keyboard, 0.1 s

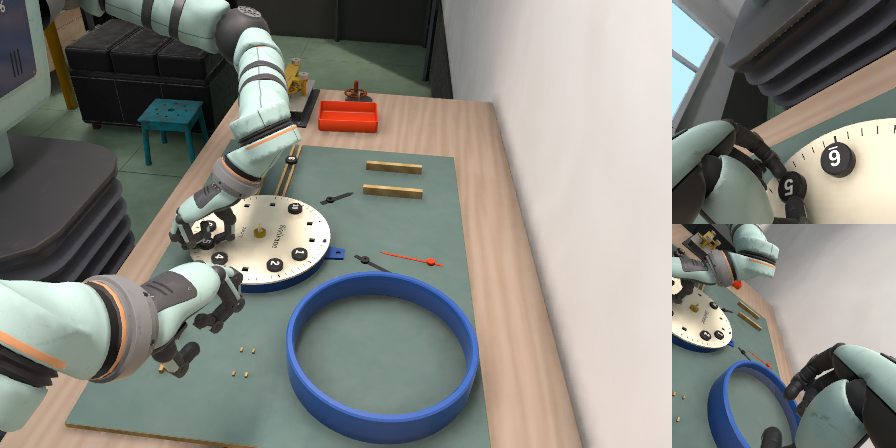R -95 349 301, 18 95 25, 55 -31 78, 17, tips 14 18 90, 14 60 92, 5 37 62. L -173 488 584, 1 100 2, 94 -2 35, 12, tips 15 -22 90, 15 -55 91, 5 -38 53. Base. Camera 520, 2 60 80, 100 -3 0

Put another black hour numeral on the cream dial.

R> x1 L> a1 r1 z4 thumb 0 2 1 index 1 -2 0
